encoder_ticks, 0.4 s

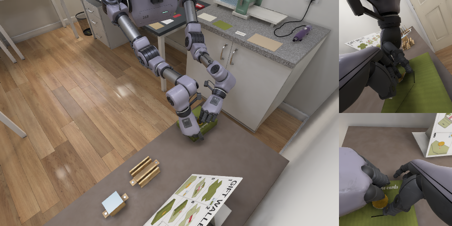R joints 56 -10 43 3 -73 31, 724 -109 37, -16 44 -88, 93 -24 -29, 56, tips 15 -2 124, 25 93 126, 5 44 74, -11 40 66, -27 38 59. L joints 53 -18 47 38 -62 -56, 706 -75 54, 17 -37 -91, -47 79 -40, 0, tips 21 -44 80, 20 -47 125, 5 -44 75, -11 -40 66, -27 -37 60. Torso joints 443. Base. Camera 1095 -438 765, -56 28 -78, 47 88 -2
2686,1935,2542,2087,1218,2405,56,15,-2,124,25,93,126,5,44,74,-11,40,66,-27,38,59,2647,1847,2577,2478,1348,1416,0,21,-44,80,20,-47,125,5,-44,75,-11,-40,66,-27,-37,60,443,0,0,2048

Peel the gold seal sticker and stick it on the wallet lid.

2684,1935,2545,2087,1218,2405,56,15,-2,125,24,93,125,5,44,74,-12,40,65,-27,38,59,2646,1846,2576,2478,1350,1415,0,21,-44,81,21,-47,125,5,-43,75,-11,-40,66,-27,-37,60,443,0,0,2048
